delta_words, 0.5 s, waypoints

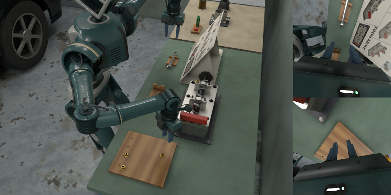R 84 892 768, 0 100 1, 57 1 -82, 28. L 132 741 1343, -1 100 0, 95 1 -31, 47. Base. Camera 1823, 0 66 75, 100 0 0

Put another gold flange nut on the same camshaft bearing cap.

R left 20 down 38 near 38 ccw 17 L right 0 tipaway 0 B500500500
